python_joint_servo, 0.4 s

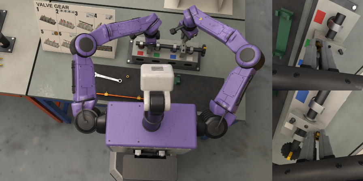R joints 120 30 48 87 96 81 -108, 561 -182 169, 0 0 -100, 81 59 0, 12. L joints 113 11 62 83 91 85 134, 517 4 169, 0 0 -100, 99 11 0, 12. Torso joints 811. Base. Camera -152 51 1448, 31 1 -95, 3 -100 0
right.servo_j([2.096, 0.525, 0.842, 1.519, 1.671, 1.416, -1.879])
right.gripper.move(0.012)
left.servo_j([1.964, 0.192, 1.086, 1.448, 1.597, 1.480, 2.340])
left.gripper.move(0.012)
torso.move(0.811)
base.move(0.000, 0.000, 0.000)

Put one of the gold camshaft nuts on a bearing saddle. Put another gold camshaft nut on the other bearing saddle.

right.servo_j([2.081, 0.524, 0.841, 1.520, 1.666, 1.399, -1.869])
right.gripper.move(0.000)
left.servo_j([1.950, 0.192, 1.081, 1.454, 1.589, 1.462, 2.354])
left.gripper.move(0.000)
